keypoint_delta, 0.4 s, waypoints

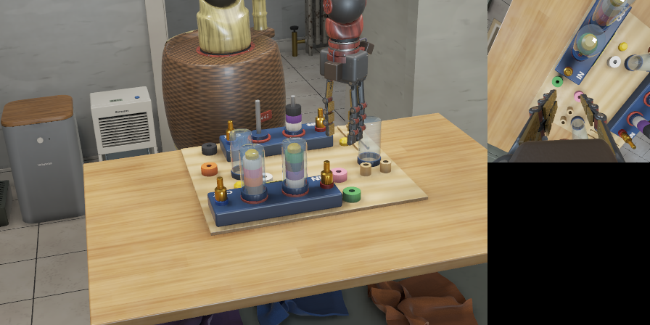R 181 609 1398, -1 100 0, -74 -1 67, 52. Base. Camera 769, -2 44 90, 100 6 0

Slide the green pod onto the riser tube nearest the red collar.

R513563463489498480513500512 B500500500
